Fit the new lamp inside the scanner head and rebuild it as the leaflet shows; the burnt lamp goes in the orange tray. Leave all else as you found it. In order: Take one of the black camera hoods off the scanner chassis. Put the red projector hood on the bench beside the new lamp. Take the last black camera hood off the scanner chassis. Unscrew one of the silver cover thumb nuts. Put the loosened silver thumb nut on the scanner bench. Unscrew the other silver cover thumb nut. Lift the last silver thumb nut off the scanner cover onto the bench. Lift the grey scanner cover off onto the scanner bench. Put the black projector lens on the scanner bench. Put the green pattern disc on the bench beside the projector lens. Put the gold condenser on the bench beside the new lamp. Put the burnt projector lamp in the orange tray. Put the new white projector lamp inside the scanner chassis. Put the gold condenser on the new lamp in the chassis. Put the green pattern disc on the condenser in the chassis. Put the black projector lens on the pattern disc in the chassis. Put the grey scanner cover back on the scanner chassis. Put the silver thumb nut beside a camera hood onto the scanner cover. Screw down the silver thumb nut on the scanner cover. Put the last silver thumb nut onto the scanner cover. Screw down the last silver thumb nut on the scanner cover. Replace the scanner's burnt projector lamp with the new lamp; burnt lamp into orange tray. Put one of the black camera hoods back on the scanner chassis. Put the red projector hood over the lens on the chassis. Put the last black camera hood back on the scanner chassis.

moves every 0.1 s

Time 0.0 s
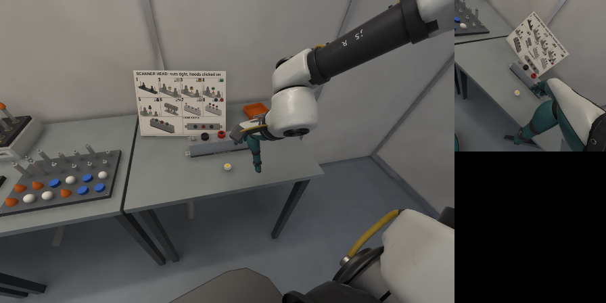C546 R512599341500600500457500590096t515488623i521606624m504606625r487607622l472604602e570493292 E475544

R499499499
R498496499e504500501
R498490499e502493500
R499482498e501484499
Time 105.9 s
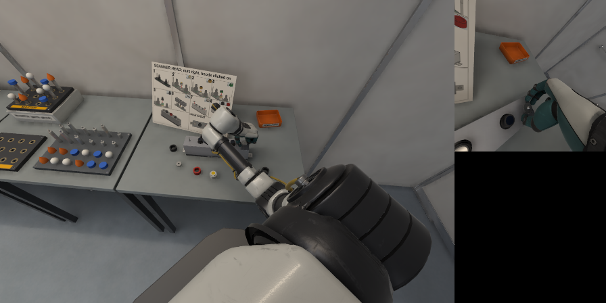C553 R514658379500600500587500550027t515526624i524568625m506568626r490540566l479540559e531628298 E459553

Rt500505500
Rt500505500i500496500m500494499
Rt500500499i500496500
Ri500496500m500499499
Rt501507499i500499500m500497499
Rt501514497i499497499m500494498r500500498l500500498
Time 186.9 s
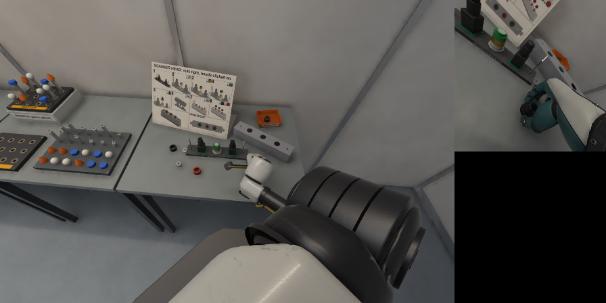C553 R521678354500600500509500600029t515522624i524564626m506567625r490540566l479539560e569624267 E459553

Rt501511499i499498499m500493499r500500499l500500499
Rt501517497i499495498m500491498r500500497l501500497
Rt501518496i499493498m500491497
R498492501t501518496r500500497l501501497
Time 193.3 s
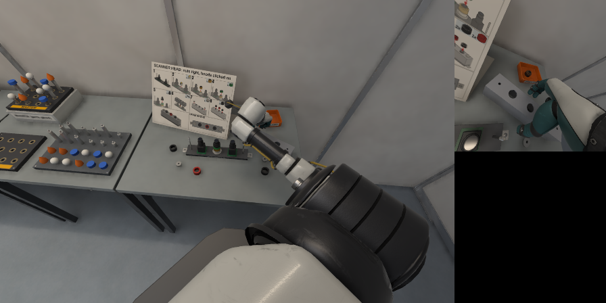C553 R529653392500600500552500585072t515503625i524590625m506590625r490540566l479539560e562616303 E459553

R528511505500507500500
R515509502500504500500
R505505500
hold
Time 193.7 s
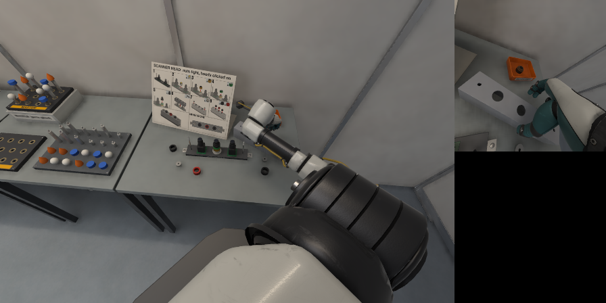C553 R537657393499600500558500582072t515503625i524590625m506590625r490540566l479539560e566613304 E459553

hold
R499499500
hold
hold
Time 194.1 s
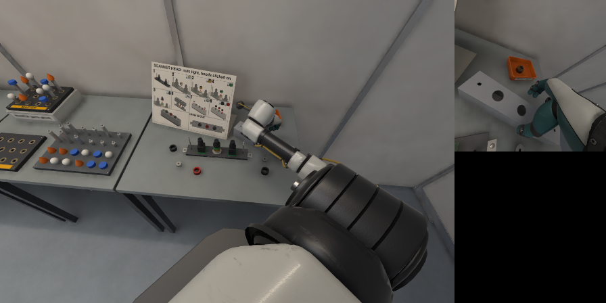C553 R537658393500600500558500582072t515503625i524590625m506590625r490540566l479539560e566613304 E459553

hold
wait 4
R498508499
R499518499
R499522499
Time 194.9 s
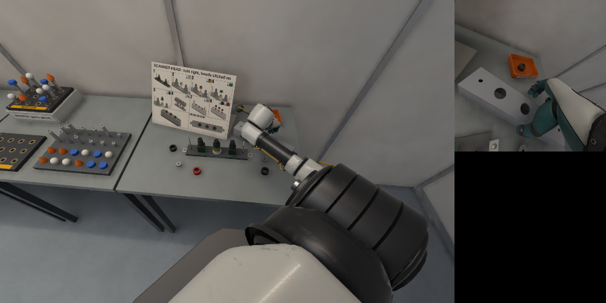C553 R537663393500600500558500582072t515503625i524590625m506590625r490540566l479539560e564615302 E459553

R499519500
R499512500
R500504499
R500500499
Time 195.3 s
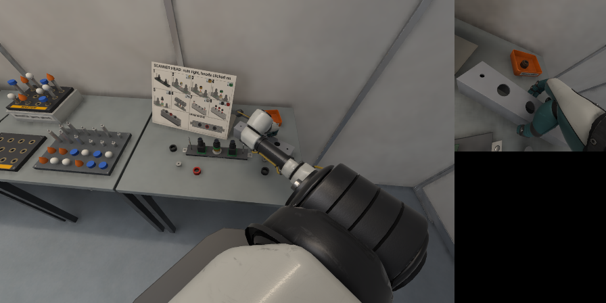C553 R537668393500600500558500582072t515503625i524590625m506590625r490540566l479539560e561618301 E459553

hold
hold
Rt500504500i500495500m500495500
hold
Rt500504500i500495500m500495500
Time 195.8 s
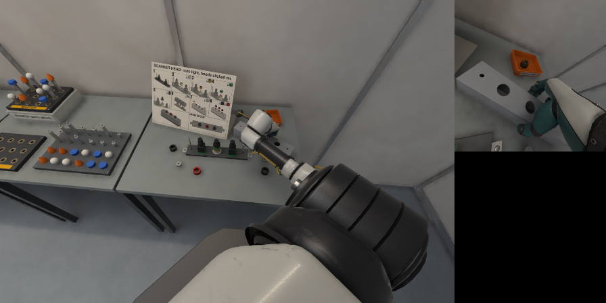C553 R537668393500600500558500582066t515506625i524586625m506587625r490540566l479539560e561618301 E459553

Rt500504500i500495500m500495500
Ri500495500m500495500
Rt500504500i500495500m500495500
Rt500504500i500501500m500495500
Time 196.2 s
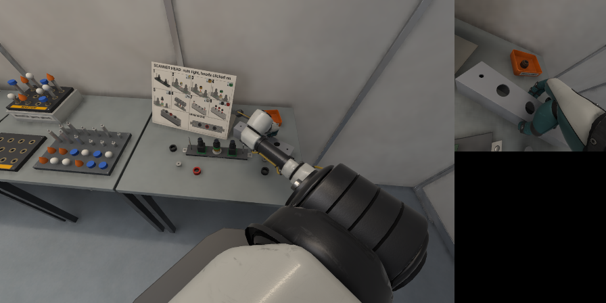C553 R537668393500600500558500582056t515510625i524581625m506581626r490540566l479539560e561618301 E459553

Rt500499500m500498500
Rt500512499i500493499m500494498r500500499l500500499
Rt501526496i499486498m500488497r500500497l501500497
Rt503537492i499482497m500483495
Rr500500497l501501497
R499490498t503537491i498481497m499481495r500500497l501500497
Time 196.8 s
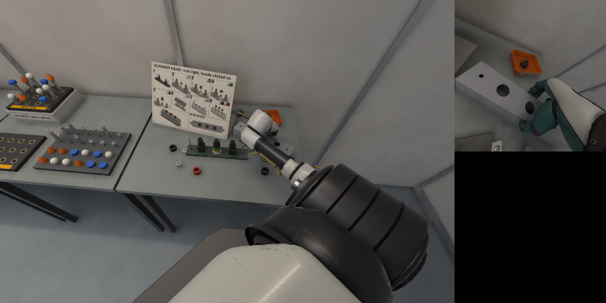C553 R537668393500600500558500582052t515512625i524579625m507579625r490540563l479539557e561618301 E459553

R498475496500499499500l500500498
R495461491r500500497l500500498
R491453483500498500500
R487452475500497500500r500501497l500501498
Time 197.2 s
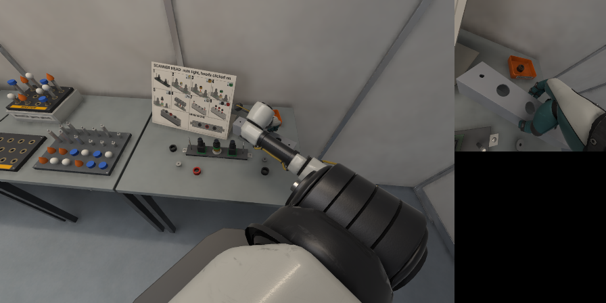C553 R535655389500600500557500582052t515512625i523579625m506579625r490540559l479539554e569612302 E459553

R483455470500495500500
R477461467500494500500
R471465467499494500500r499501499l500501499
R464470470499493500500
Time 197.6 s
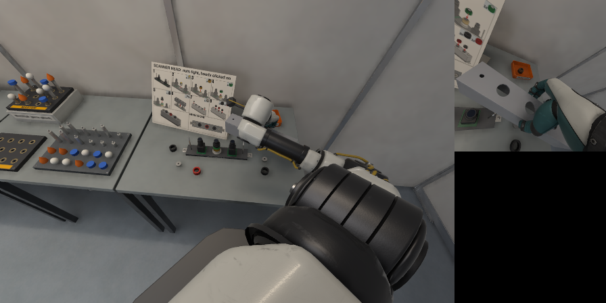C553 R527638377500600501550499587052t515512625i523579625m506579625r490541557l479540552e574607303 E459553

R458474475499491500500
R452480483499489500500r500501499l500501499
R448486493499488500500
R446492503500488500500
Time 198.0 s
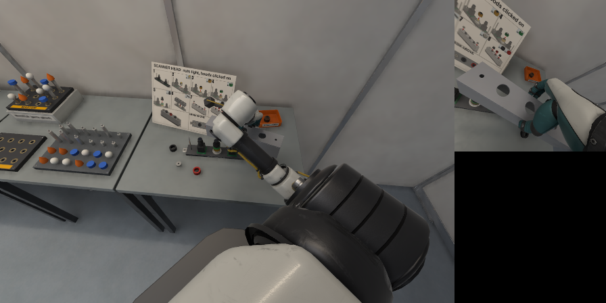C553 R508630370500600500537500593052t515512625i523579625m506579625r490542556l478542551e545626298 E459553

R448499513500487499500
R453506521500486500500
R459513526500486500500
R470518523500488500500
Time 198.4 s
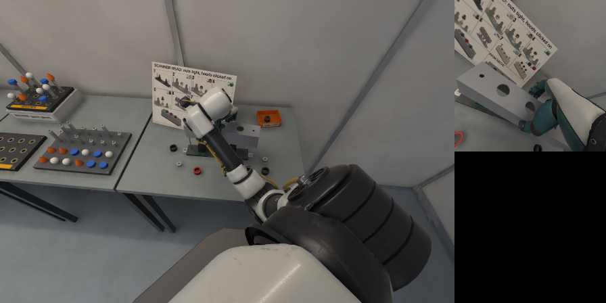C553 R489633378501600500518500598052t515512625i523579625m506579625r490542556l478542551e522628298 E459553

R482521515501492501500
R492517506501496501500
R498508501
R500501499
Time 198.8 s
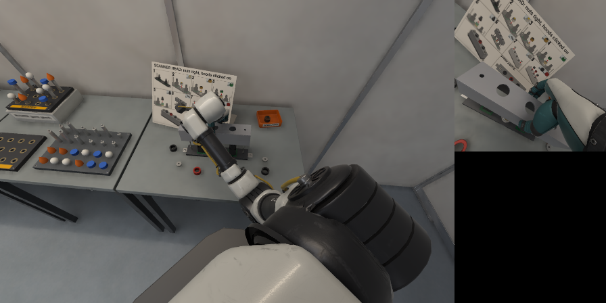C553 R483640382500600500510500600052t515512625i523579625m506579625r490542556l478542551e519628297 E459553

Rt501537491
hold
R500498499
hold
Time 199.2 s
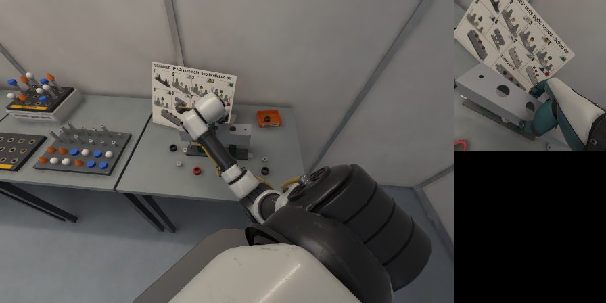C553 R484640382500600500510500600052t514512625i523579625m506579625r490542556l478542551e520628297 E459553

hold
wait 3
R501498498
hold
hold
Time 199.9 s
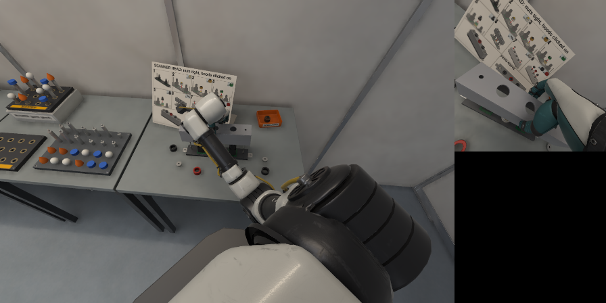C553 R484641382500600500510500599052t514512625i523579625m506579625r490542556l478542551e520628297 E459553

hold
R500501500500499500500t503537491m500481495
R500507501
R500515500
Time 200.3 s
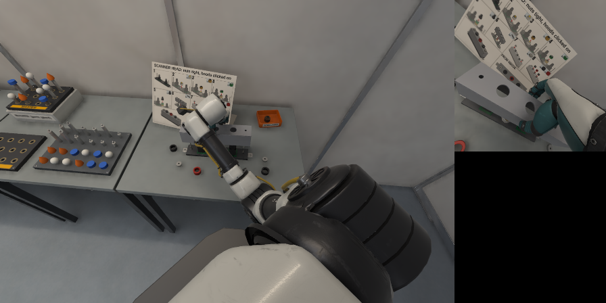C553 R484643383500600500509500600052t514512625i523579625m506579625r490542556l478542551e521628297 E459553

R500520499
R500522498
R500521499
R499516499
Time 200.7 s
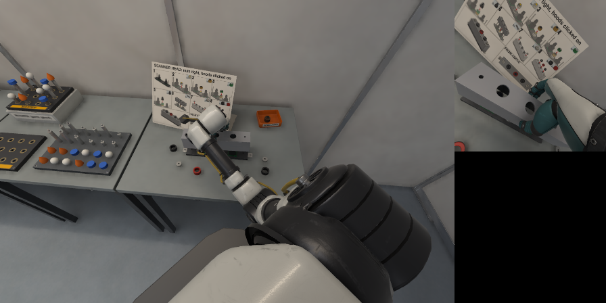C553 R484653383500600500509500600052t514512625i523579625m506579625r490542556l478542551e522630294 E459553

R499510499
R500505499
hold
hold
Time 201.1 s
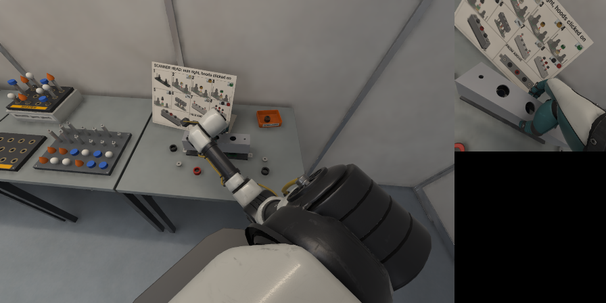C553 R484656383500600500509500600052t514512625i523579625m506579625r490542556l478542551e522630293 E459553

Rt504537491
hold
hold
R499502498
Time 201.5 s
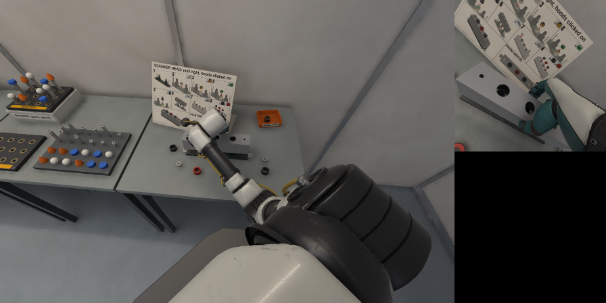C553 R484656383500600500509500600052t515512625i523579625m506579625r490542556l478542551e522630293 E459553

R499505498500501500500
R500506498
R500505499
R500506499
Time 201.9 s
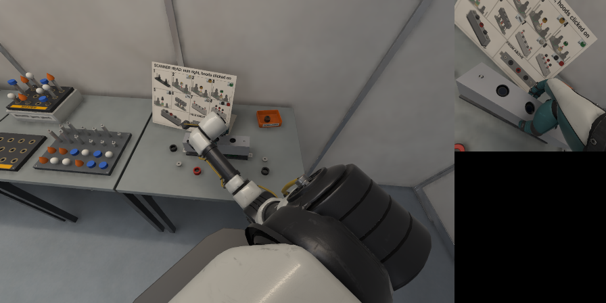C553 R484659383500600500510500599052t515512625i523579625m506579625r490542556l478542551e522630292 E459553

R499507499
R499507498
R499507498
R500507499
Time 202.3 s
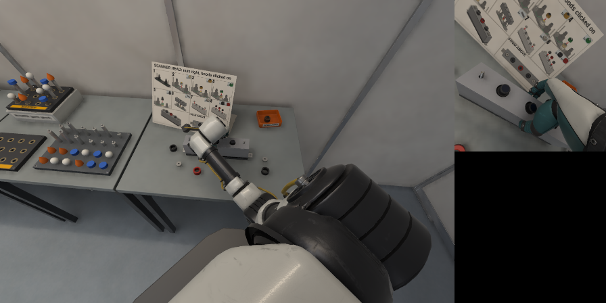C553 R484663382500600500510500600052t515512625i523579625m506579625r490542556l478542551e522631291 E459553

R500506499
R500503499
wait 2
R500500499t501519497i499490499m500490498
Rt499500500i500499500m500499500
Rt500498500i500502500m500502500
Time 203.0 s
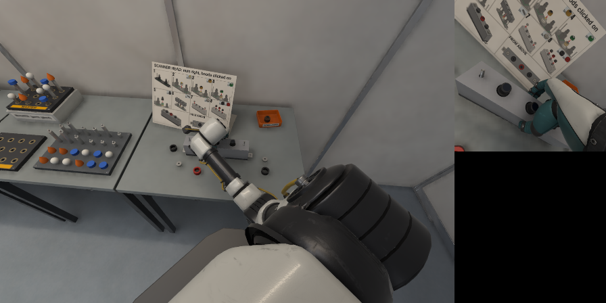C553 R484665383500600500510500599054t515511625i523579625m506579626r490542556l478542551e523631291 E459553

Rt500497500i500504500m500504500
Rt500491500i500510500m500510500r500499502l500499501
Rt500493500i500509500r500497503l500500503
Rt500497500i500504500m500504500r500499506l500499503
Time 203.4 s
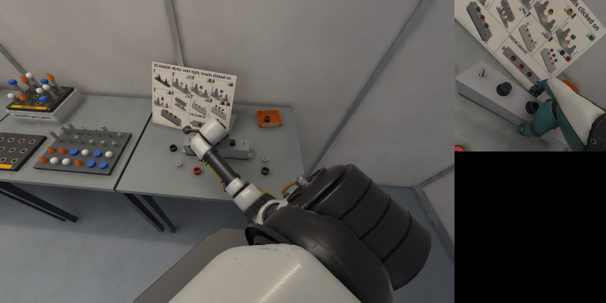C553 R484665383500600500510500599070t515503625i524589625m506588626r490541558l478541552e523631290 E459553

Rt500502500r500499504l501498506
Rr500500503
Rr500500502l500500503
Rr500500502l500500502
